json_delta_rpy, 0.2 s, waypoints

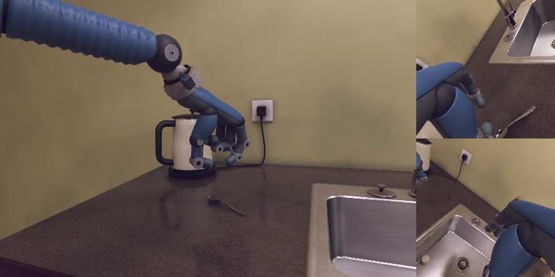R 693 -485 296, 0 0 -100, 100 0 0, 154, tips 26 -17 196, 37 167 198, 7 168 200, -22 168 194. L 929 -39 101, 10 10 -99, -72 69 0, 21, tips 29 -42 176, 31 -108 178, 11 -70 120, -19 -64 106. Camera 232 -199 279, 96 25 -14, 25 -97 -4

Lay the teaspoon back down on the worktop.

{"right": {"position": {"x": 0.1, "y": -0.5, "z": 0.1}, "rotation": {"roll": 0.0, "pitch": -0.1, "yaw": 0.0}}, "left": {"position": {"x": 6.1, "y": 4.1, "z": 20.9}, "rotation": {"roll": -0.1, "pitch": 0.0, "yaw": 0.3}, "thumb": {"thumb_x": 0.2, "thumb_y": 1.3, "thumb_z": 1.0}, "index": {"index_x": -0.2, "index_y": 0.5, "index_z": 0.1}, "middle": {"middle_x": 0.2, "middle_y": -0.1, "middle_z": -0.4}, "ring": {"ring_x": 0.0, "ring_y": 0.1, "ring_z": -0.4}}}
